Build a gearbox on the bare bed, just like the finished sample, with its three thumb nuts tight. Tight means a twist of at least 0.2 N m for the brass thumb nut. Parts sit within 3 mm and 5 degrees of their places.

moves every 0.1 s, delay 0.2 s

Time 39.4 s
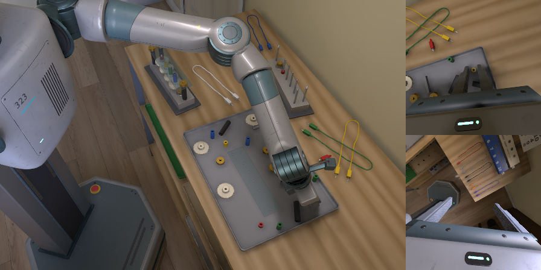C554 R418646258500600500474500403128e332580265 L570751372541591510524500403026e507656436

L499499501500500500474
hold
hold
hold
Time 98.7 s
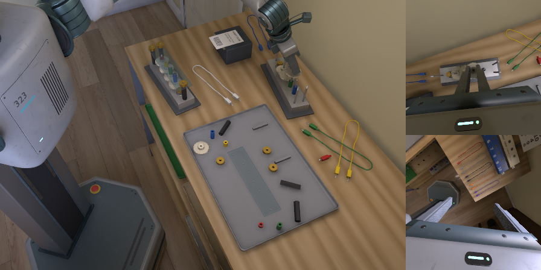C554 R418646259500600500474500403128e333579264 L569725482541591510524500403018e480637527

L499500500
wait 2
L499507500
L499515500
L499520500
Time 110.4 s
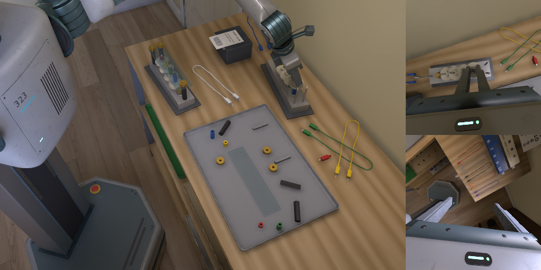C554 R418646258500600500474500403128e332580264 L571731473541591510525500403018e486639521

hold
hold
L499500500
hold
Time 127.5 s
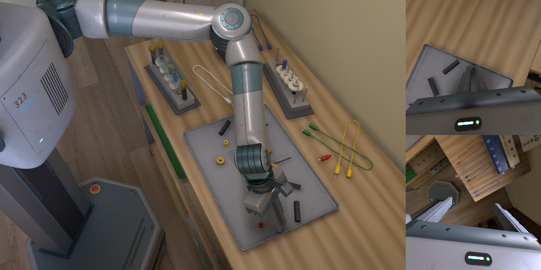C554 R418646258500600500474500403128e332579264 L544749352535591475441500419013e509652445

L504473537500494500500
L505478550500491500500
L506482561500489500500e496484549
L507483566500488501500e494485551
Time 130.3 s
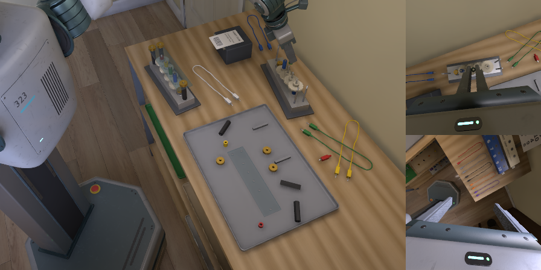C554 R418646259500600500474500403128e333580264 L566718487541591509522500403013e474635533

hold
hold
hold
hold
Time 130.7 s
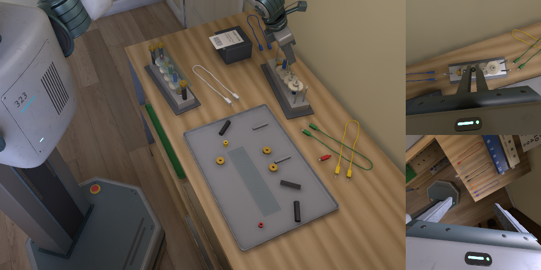C554 R418646259500600500474500403128e333580264 L566722490541591510525500403013e474637533

hold
L499499499
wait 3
L499502499
L499504499
L499506499
L499506500
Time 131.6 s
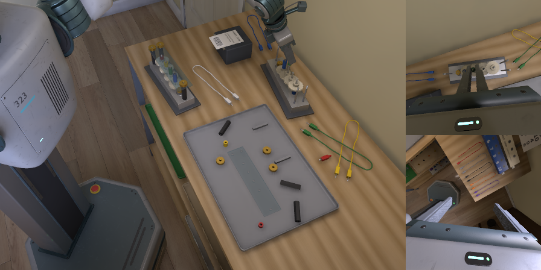C554 R418646259500600500474500403128e333580264 L566722490541591510525500403013e474637533

L499506500
L499505500
L499504500
hold
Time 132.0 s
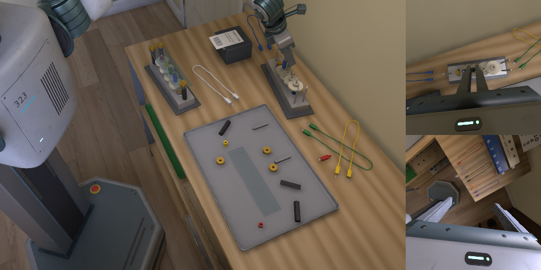C554 R418646259500600500474500403128e333580264 L566724490541591510525500403013e475638533

hold
L499499500
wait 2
L499507500
L499515500
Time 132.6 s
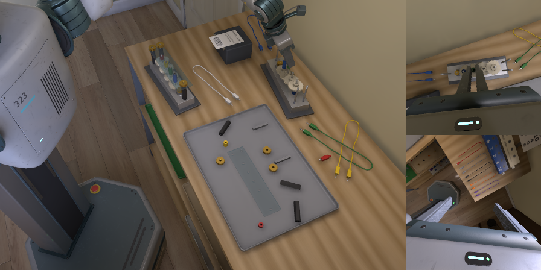C554 R418646259500600500474500403128e333580264 L566726490541591510525500403013e475638533

L499519500
L499517499
L499511499
hold
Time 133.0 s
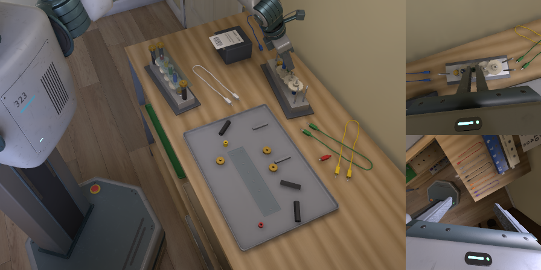C554 R418646259500600500474500403128e333580264 L566730490541591510525500403013e475640532

hold
L499500500
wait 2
L499500500500500500510
L499500500500500500507
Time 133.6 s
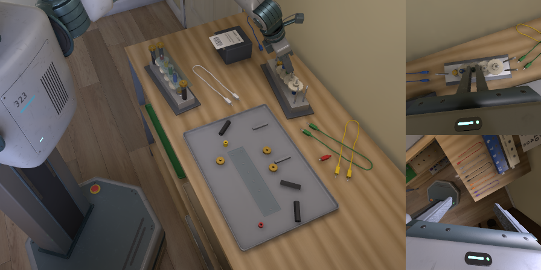C554 R418646259500600500474500403128e333580264 L566732490541591510525500403013e476641532

hold
hold
hold
hold
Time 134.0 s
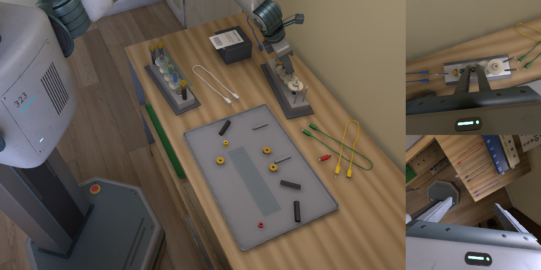C554 R418646259500600500474500403128e333580264 L566732490541591510525500403020e476641532

L499487500
L499475499e498489501
L496464496e495485503
L492461490
L481473478500499500500
L471487465500497500506
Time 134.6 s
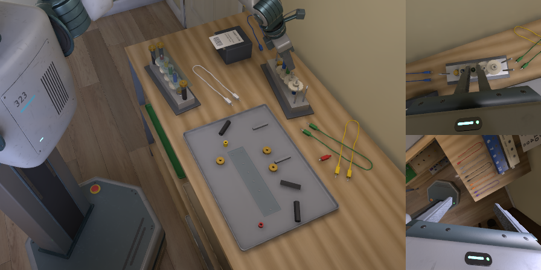C554 R418646259500600500474500403128e332579264 L566727490541591510525500403020e475638533

L462502454500496500500
L458511447500496500500e514498488
L455516445500496500500e519499483
L455519444500496500500e525500476
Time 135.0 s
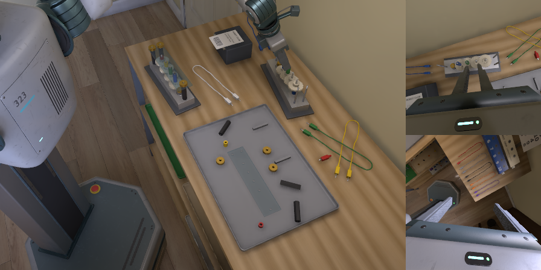C554 R418646259500600500474500403128e333579264 L558721480541591511527500404026e475636533

L454520445500496500500
L454521445500496501500
L454521444500496501500
L454521444500496501500e536511457
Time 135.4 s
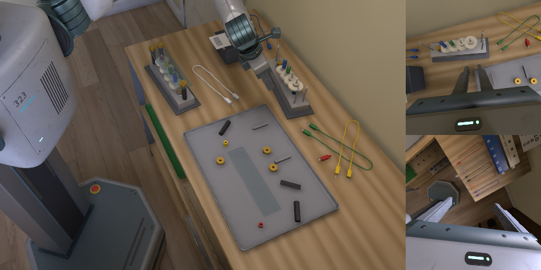C554 R418646258500600500474500403128e333579264 L543726463541590513531500405026e481636526

L455521444500496500500e537511453
L455520445500496500500e537514446
L456520446499496500500e535516442
L457520448499496500500
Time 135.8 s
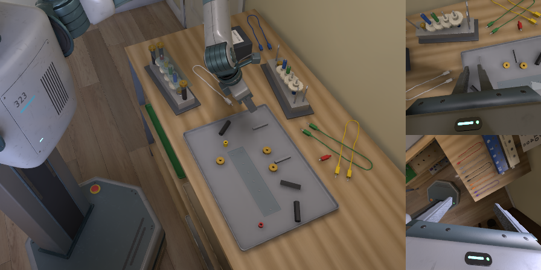C554 R418646258500600500474500403128e333580264 L528733446540590516536500407026e492640513

L464516456
L471513466500498500500
L482508480
hold
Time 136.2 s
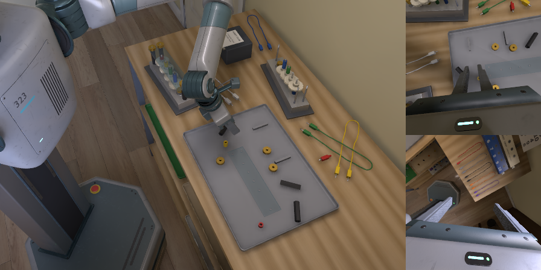C554 R418646258500600500474500403128e333579264 L515739431540590517539500408026e502646494

hold
hold
L499499501
hold
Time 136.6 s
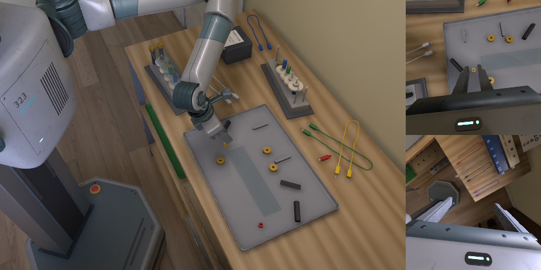C554 R418646258500600500474500403128e332579264 L509742424539590518541500409026e504649488

hold
hold
L500499502
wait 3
L499507501
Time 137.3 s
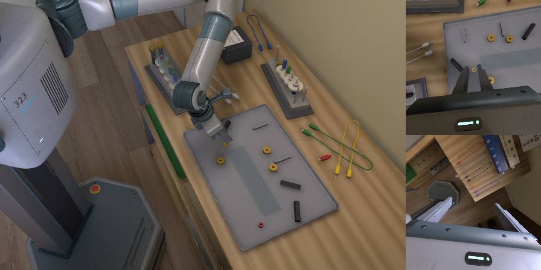C554 R418646258500600500474500403128e332579264 L509742424539590518541500409026e504649488

L499515501
L499521501e501513498
L499522501e501513498
L500518501499500500500e500511496
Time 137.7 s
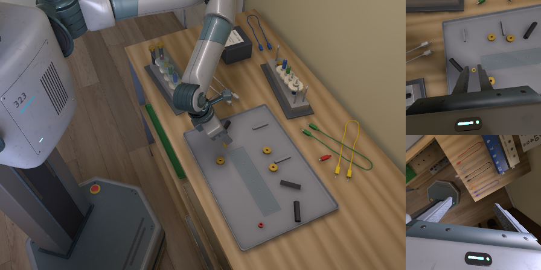C554 R418646258500600500474500403128e332579264 L509745424539590518541500409026e504650488

L499515501
L499509501
hold
hold
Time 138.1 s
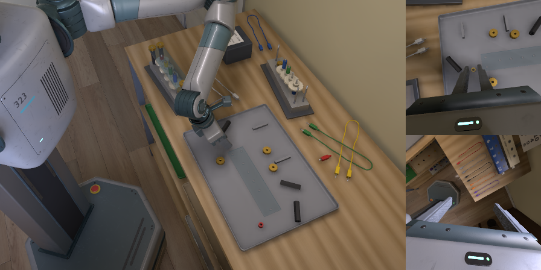C554 R418646258500600500474500403128e332580264 L510751424539590517541500409026e504654487

L499500501500500500474
hold
hold
hold
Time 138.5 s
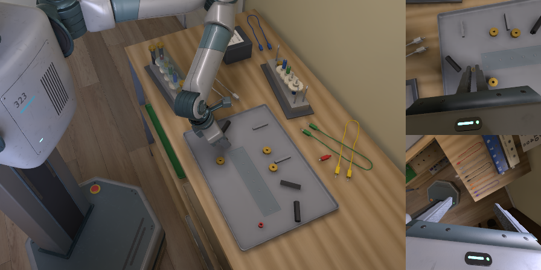C554 R418646258500600500474500403128e332580264 L509752424539591517541500409013e504655487

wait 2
L500488501
L501478502
L508469509
L515468518500501500500e492473524
L526470530500502500500e484471537
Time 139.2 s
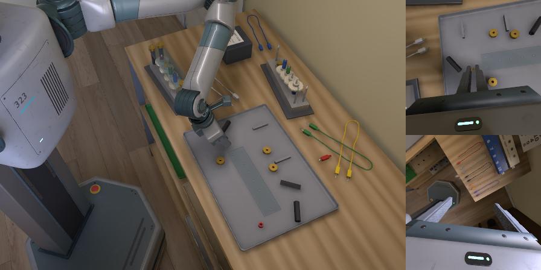C554 R418646258500600500474500403128e332580264 L510749424539591517541500409013e504653488

L535472539500503500500e478472545
L541474546500504500500e473475549
L545473549500504500500
L546473550500504500500
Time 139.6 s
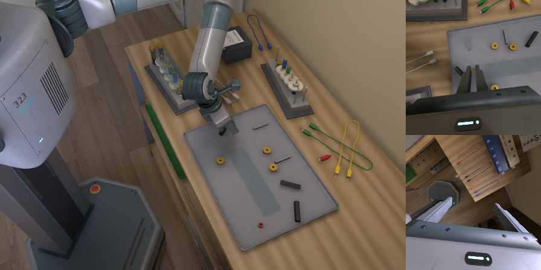C554 R418646258500600500474500403128e332580264 L517739432539591516539500408013e500644498

L546473550500504499500
L546473550500504499500
L546473550500504499500e473489531
L546474550500504499500e475489527
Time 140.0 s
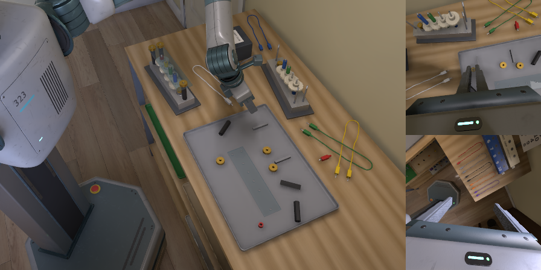C554 R418646258500600500474500403128e332579264 L533731447539591515535500406013e491638514

L546475550500504499500e479491521
L547478551500504499500e482496518
L547482551500504500500e487499513
L545489549500504499500e492501508
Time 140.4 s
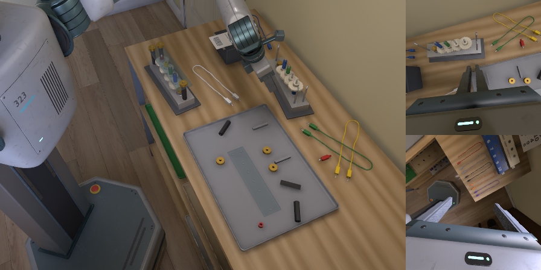C554 R418646258500600500474500403128e332579264 L548723462540591513530500405013e483635524

L540497544500504499500
L528509531
L516517519
L506516508
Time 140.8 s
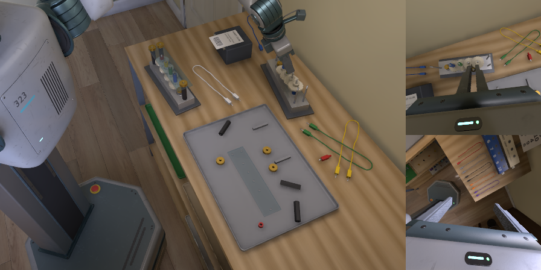C554 R418646259500600500474500403128e332579264 L564719477540591511526500403013e479634528

L502510503
L500503501
hold
hold
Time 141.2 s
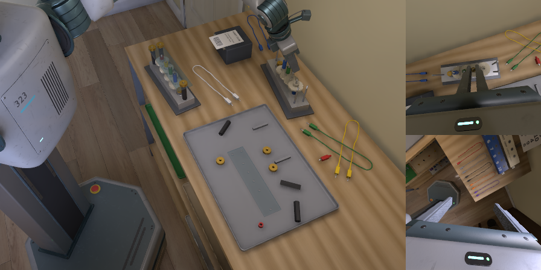C554 R418646259500600500474500403128e333579264 L569724482541591510525500403013e479637528

hold
hold
L499499499
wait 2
L499502499
L499505499
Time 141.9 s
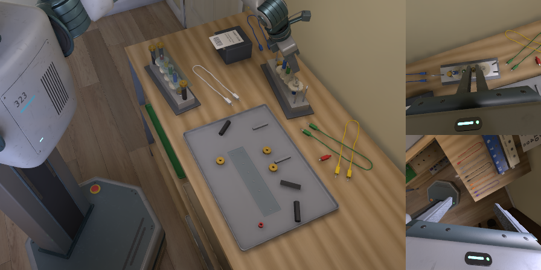C554 R418646259500600500474500403128e332579264 L569724482541590510525500403013e479637528

L499506500
L499506500
L499506500500501501500
L499505500
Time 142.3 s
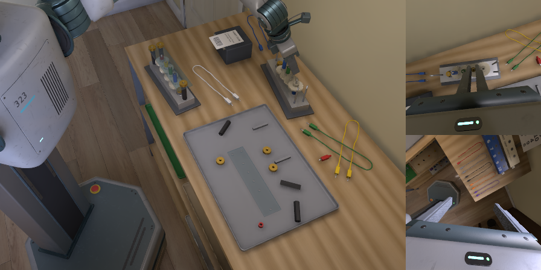C554 R418646259500600500474500403128e332579264 L569726481541590510525500403013e480638528

L499505500
L499503500500500500500
hold
hold
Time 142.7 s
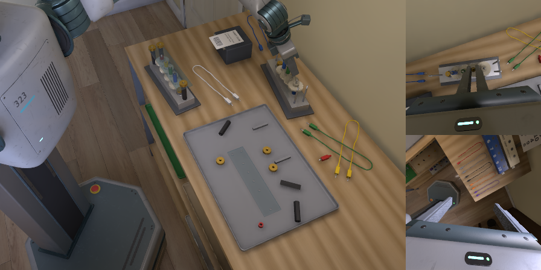C554 R418646259500600500474500403128e333579264 L569728482540591510524500403013e480638527

hold
L499505500
L499510500
L499513500
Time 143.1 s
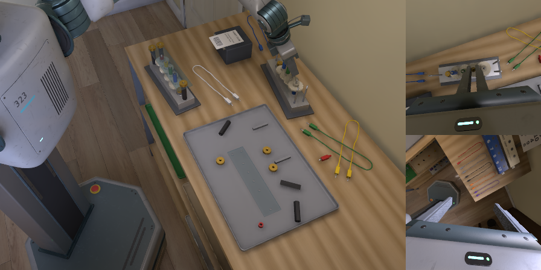C554 R418646259500600500474500403128e332579264 L568728481541591510524500403013e480638527

L500512500
hold
hold
L499500500
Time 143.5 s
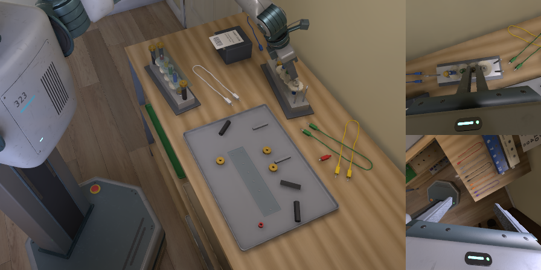C554 R418646259500600500474500403128e333579264 L569732482541591510524500403013e481640527

hold
hold
L499500500500500500510
L499500500500500500507
hold
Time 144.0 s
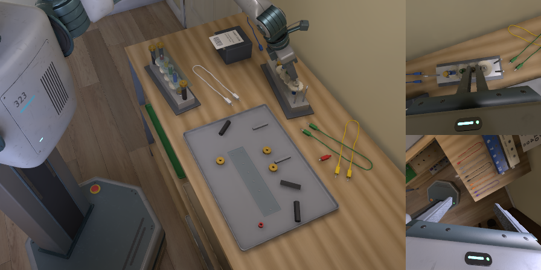C554 R418646259500600500474500403128e333579264 L569732482541591510524500403013e481640527

hold
L499499500
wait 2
L499488500e500492499
L499476499
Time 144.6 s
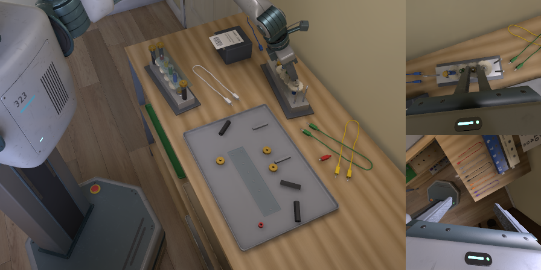C554 R418646259500600500474500403128e332579264 L569732481541591510524500403020e481641527

L498464495
L496462489
L493471475
L490484461
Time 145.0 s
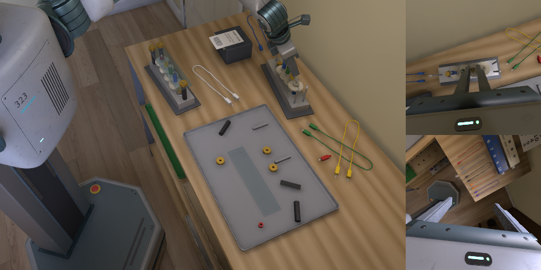C554 R418646259500600500474500403128e332580264 L568725481541591510524500403020e480638527

L486496446e522491475
L485502437500500500506
L483506433
L482509431
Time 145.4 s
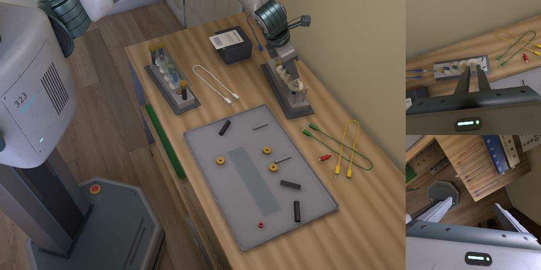C554 R418646259500600500474500403128e333580264 L565720470541591510524500403020e483634524

L481511431e532501456
L482513431e532501452
L482513430e531502449
L482514430e530507446
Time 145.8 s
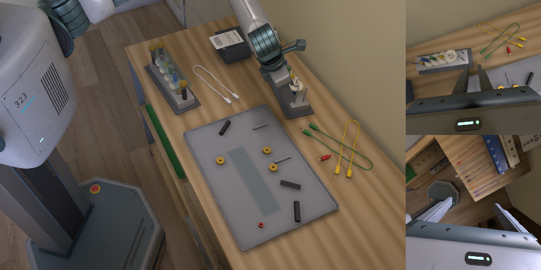C554 R418646258500600500474500403128e333580264 L559723446541591511524500403026e492634512

L482513430e528506443
L482513431
L482513431
L482513432
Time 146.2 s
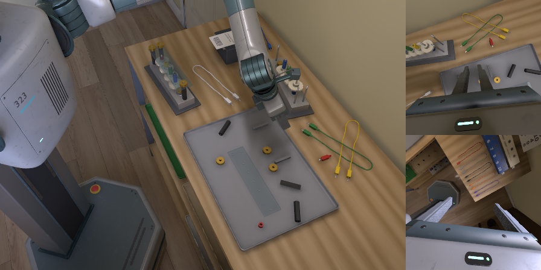C554 R418646258500600500474500403128e332579264 L552728423541591511524500403026e501635494

L482514431e518513435
L483513431e514511435
L482514431e511512434
L482513432e508516432
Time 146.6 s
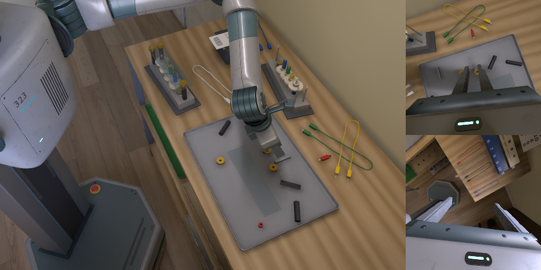C554 R418646258500600500474500403128e332579264 L546732401541591511524500403026e507638474

Re502498499 L482513432e504516433
L483513432e501518432
L483514433e498519434
L484511436e494515437
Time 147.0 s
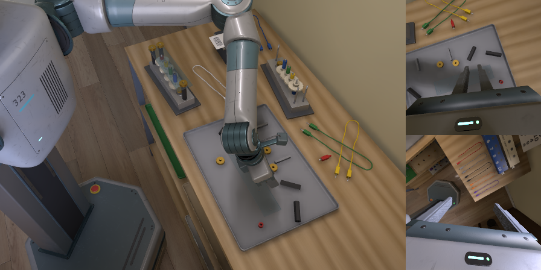C554 R418646258500600500474500403128e332578264 L540737379541591511524500403026e509642453

Re503503500 L485510447e493514447
L488507459
L493503476
L496501488
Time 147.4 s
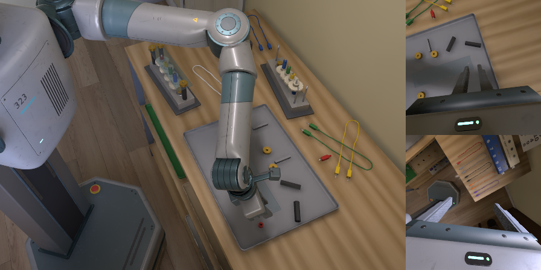C554 R418646258500600500474500403128e332580264 L534741360541591511524501403026e507647432

hold
hold
hold
hold
L499508501
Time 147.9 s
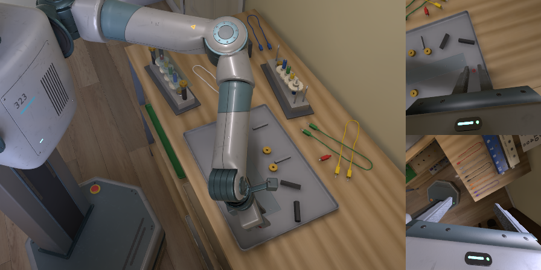C554 R418646258500600500474500403128e332580264 L532742354541591510524500403026e506649426

L499516501
L499522502
L500522501
L500519501
L499516501
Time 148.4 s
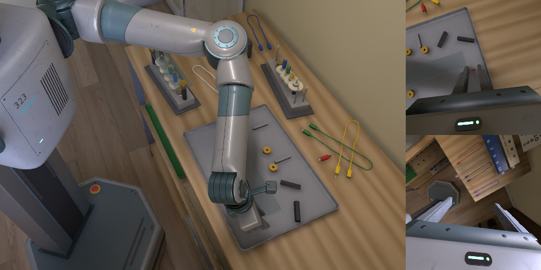C554 R417646258500600500474500403128e332580264 L532746354541591510524500403026e505652426

L499509502
L499504502
hold
L499500501500500500474
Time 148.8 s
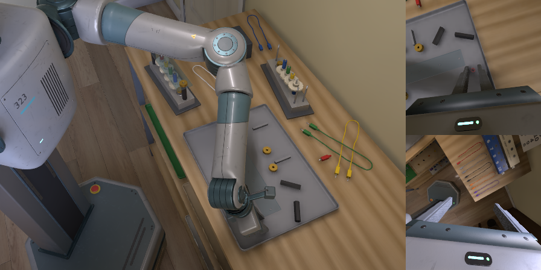C554 R418646258500600500474500403128e332580264 L532752354541591510524500403026e505656425

hold
hold
hold
hold
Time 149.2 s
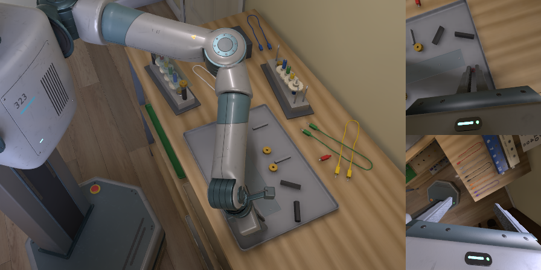C554 R418646258500600500474500403128e332580264 L532752354541591510524500403013e505656425

hold
hold
hold
L499499502
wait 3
L500489502
L500479504
L503471511
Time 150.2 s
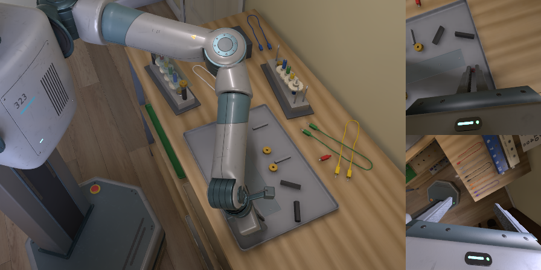C554 R418646258500600500474500403128e332580264 L532752354541591510524500403013e505656425

L505471522
L510474537e507477534
L513479550
L515481559
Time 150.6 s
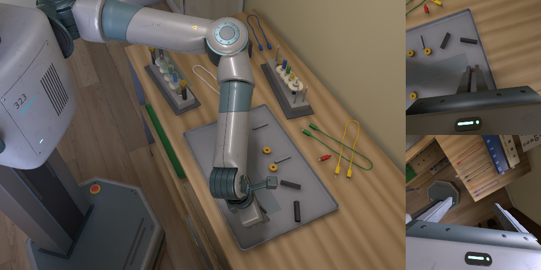C554 R417646258500600500474500403128e332580264 L534744358541591510524500403013e506651429

L516482564
L517482566
L517482566e497482561
L517482566
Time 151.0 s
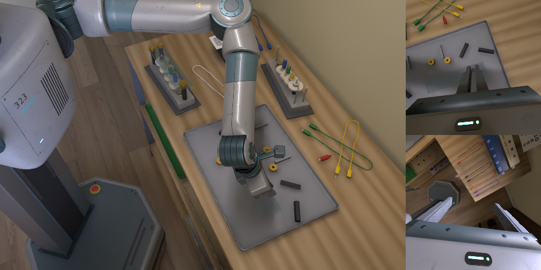C554 R418646258500600500474500403128e332580264 L539738376541591510524500403013e509645446

L517482566
L517482566
L517482567e486487558
L518482567e484488555
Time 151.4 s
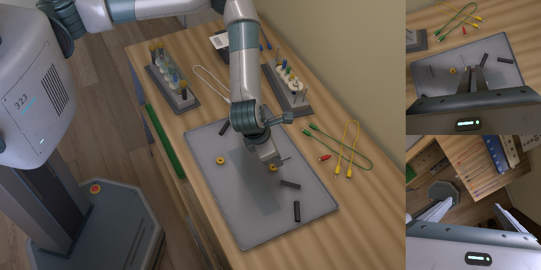C554 R418646258500600501474500403128e332580264 L546733397541591510524500403013e508639466

L517482567e481488555
L517482566e479491553
L517483566e477494552
L517483567e476493548
